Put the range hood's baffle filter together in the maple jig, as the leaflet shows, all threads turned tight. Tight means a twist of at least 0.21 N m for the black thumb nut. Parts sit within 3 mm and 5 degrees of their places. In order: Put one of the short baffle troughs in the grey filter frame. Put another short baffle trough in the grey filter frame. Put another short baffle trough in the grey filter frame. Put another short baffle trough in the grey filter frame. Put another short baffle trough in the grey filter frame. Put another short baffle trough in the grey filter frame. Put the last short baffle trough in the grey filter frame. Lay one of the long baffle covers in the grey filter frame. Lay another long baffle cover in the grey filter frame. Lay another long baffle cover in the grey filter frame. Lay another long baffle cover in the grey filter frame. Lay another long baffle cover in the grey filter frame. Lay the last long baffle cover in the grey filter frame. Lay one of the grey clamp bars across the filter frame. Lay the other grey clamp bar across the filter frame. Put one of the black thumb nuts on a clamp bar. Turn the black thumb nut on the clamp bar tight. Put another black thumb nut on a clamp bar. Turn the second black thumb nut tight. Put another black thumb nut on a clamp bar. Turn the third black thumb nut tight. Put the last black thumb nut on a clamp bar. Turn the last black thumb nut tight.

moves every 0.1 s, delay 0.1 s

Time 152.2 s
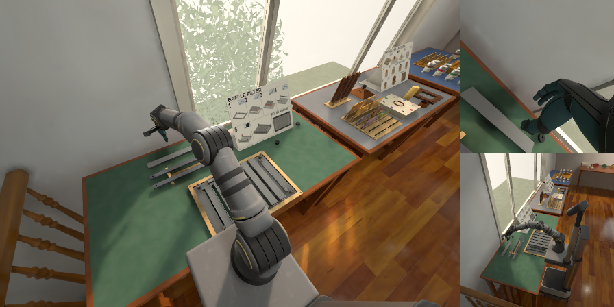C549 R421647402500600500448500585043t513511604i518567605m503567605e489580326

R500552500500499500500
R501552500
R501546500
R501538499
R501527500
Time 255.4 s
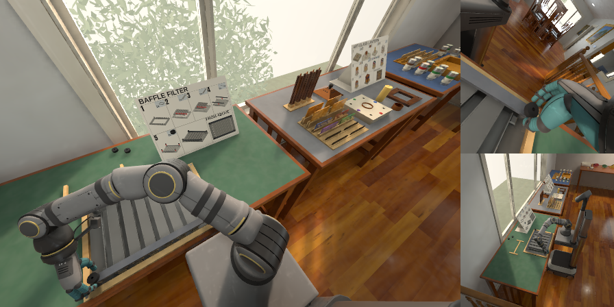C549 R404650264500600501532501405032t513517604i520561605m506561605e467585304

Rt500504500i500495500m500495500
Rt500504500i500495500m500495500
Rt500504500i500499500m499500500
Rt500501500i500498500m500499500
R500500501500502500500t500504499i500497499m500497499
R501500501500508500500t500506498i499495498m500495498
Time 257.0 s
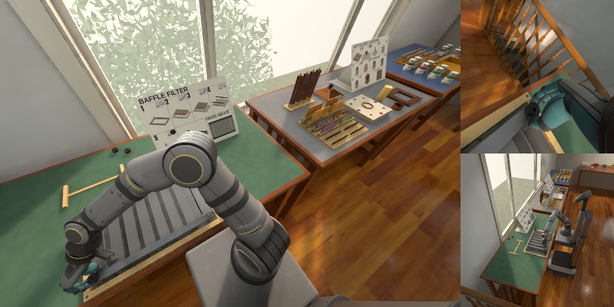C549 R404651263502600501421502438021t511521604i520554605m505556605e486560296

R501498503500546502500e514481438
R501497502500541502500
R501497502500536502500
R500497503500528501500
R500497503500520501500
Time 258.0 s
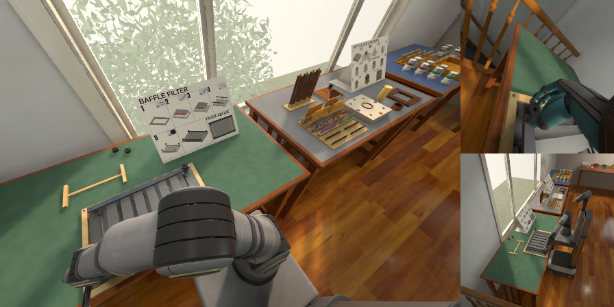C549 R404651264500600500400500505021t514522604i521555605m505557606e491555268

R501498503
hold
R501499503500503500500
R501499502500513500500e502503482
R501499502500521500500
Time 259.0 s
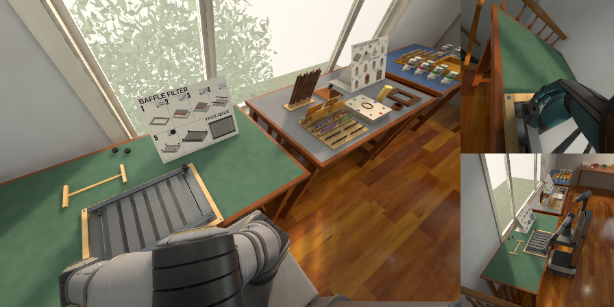C549 R404651264500600500405500532022t512521604i521556606m505556606e493557256

Rt501498500i500502500m500502500
Rt501498500i500503500m500503500
Rt501494500i500507500m500507500
Rt500495500
Rt499497500m500503500
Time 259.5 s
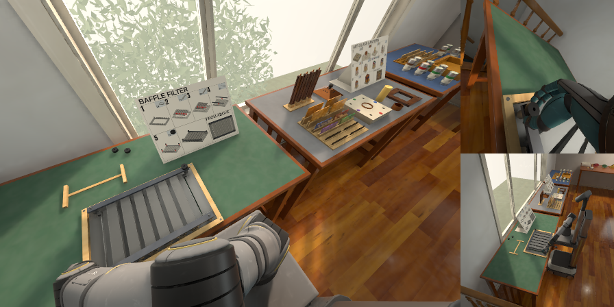C549 R404651264500600501407500537030t513518605i521560606m505561606e493558254

Ri499501500
R501500501499498500500
R501500501499495500500
R501500501500487500500
R501500501500479500500
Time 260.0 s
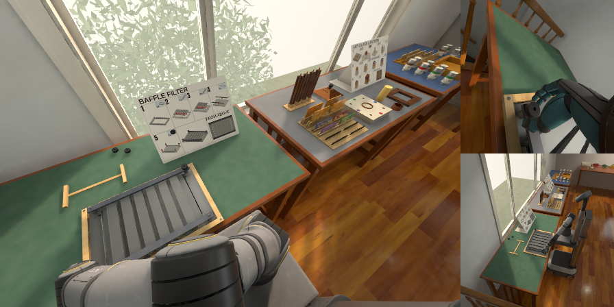C549 R404651264500600500405500532036t513515605i520564606m505564606e493557256

R501500501500472500500
R500499501499468500500
R500498501499466500500
R500497501499466501500e493499558
R500496501500465501500
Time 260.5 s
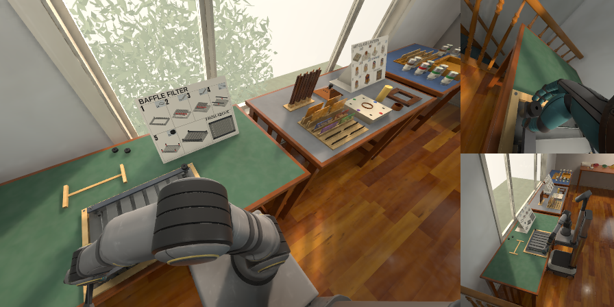C549 R404652263502600501400502496037t514515605i520564606m505564606e490555271

R499496501499464501500
R499496502499467501500t496506500i500494500m500494500
R498496503498474501500t495505500
R498496503499482501500t493506500i500494500m500494500
Rt492507499i500493499m500499499
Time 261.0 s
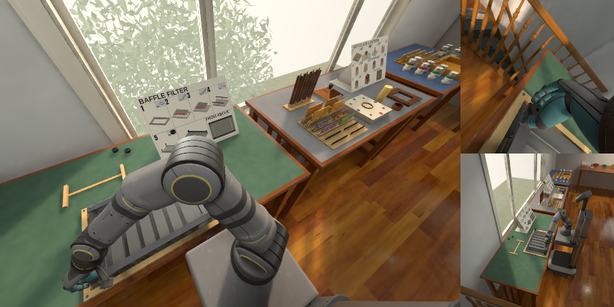C549 R404651263500600501411501455030t518517605i520559606m505559606e487557291

Rt498506499i500494499
Rt499505500i500499500
Rt500504499i500497499m500496499
Rt501509498i499495499m500494499
Rt501513496i499492498m500492498
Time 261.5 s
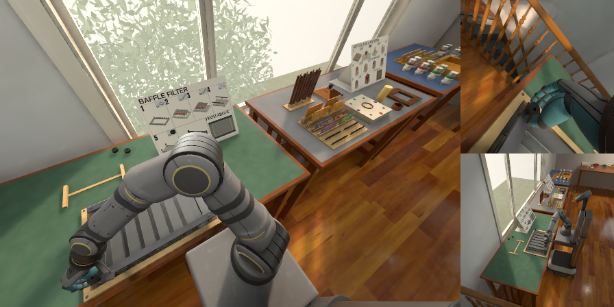C549 R404651263500600501414501449022t513522605i520556605m505557605e487559295

Rt502518494i498490497m499491497
Rt503523492i498487496m499490496
R501499500500506500500t503524491m499490496
R501500500500517500500t504524491i498486495m500489496
R500500500500527500500
R500500500500533500500t505527489i498484495m500487495
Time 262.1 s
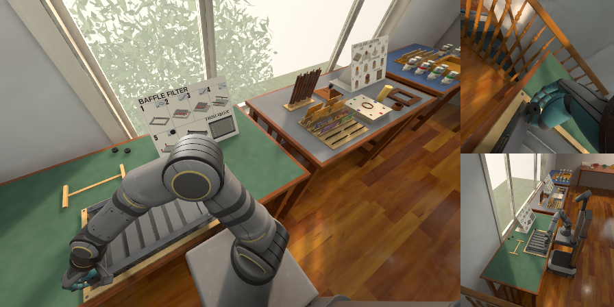C549 R404651263501600501409501458019t511523604i520555605m505555605e487558293

R500498500500531501500t508532486i498483494m499484494
R500498501500522501500t508534484i498483494m499483493
Ri497485494
R500498503i497486494m499483492
hold
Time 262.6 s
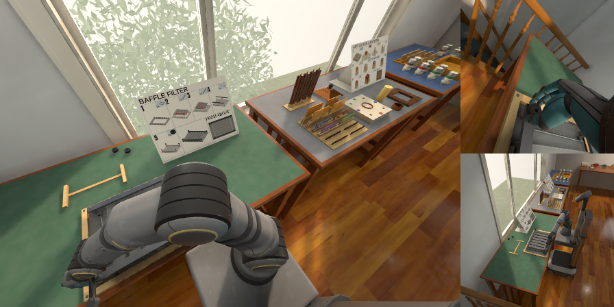C549 R404651263500600500401501487017t510524604i520551605m505556605e490555276

hold
hold
R500499504500511500500
R500499504500522500500e504502466
R500499504500531500500t509533484
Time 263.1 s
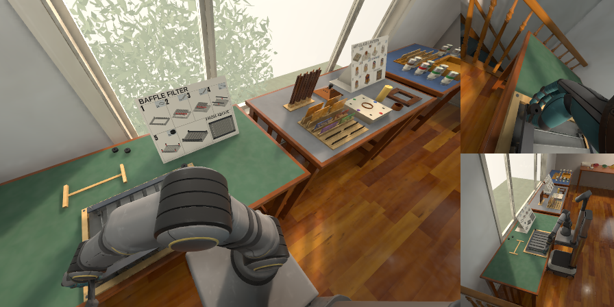C549 R404651263501600500400501493017t510524604i520551605m504556605e490555275

R500499505500535500500
R500498505500529501500
R500498505501519501500
Rt511532484m500481491
R501498505
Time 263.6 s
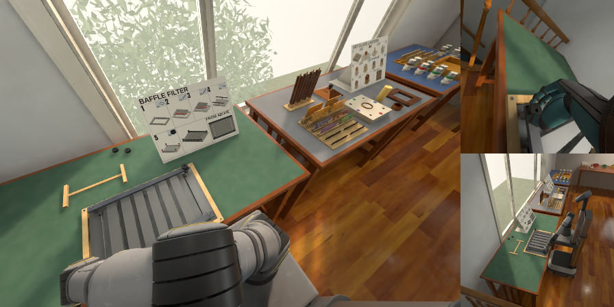C549 R404651263500600500404500527017t509524604i520551604m504557605e492557259

hold
hold
hold
hold
Rt511532484i497486494e498498506
Re497497510
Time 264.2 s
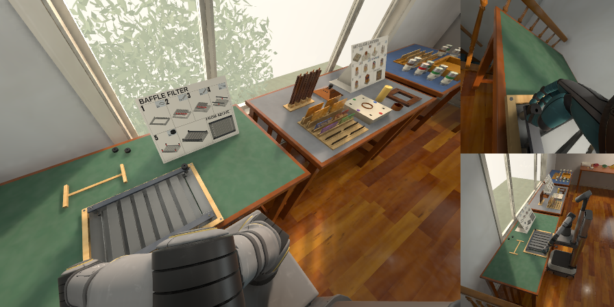C549 R404651263500600500404500529017t510525604i520551604m503557605e493557257

R501498505500504500500
R501498505500511500500e499501499
R501498505500518500500e499505489
R501498506500523500500
R501498506501523500500
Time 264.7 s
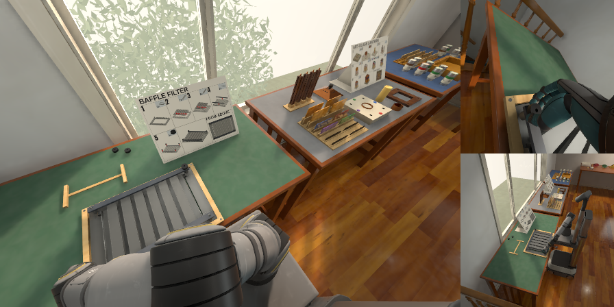C549 R404651263500600500409500541017t511524604i520551604m503557605e492558257

R502498506501517500500
hold
hold
Rt511532484i496484493m502481490
hold
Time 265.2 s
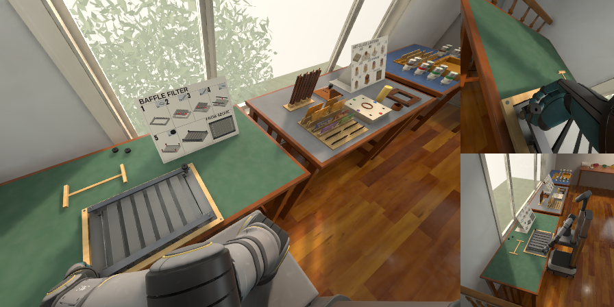C549 R404651263499600500415499553016t511525604i521551605m502556605e492559253

hold
R501498503500500499500t507522492i497489496m500487495
R500499503500497499500t501506499i499497499m499497499
R500499503500488499500t499500500i500501500m499501500
R501499503500479500500t500499500m500501500
R501500502500471500500t500499500i500502500m500502500
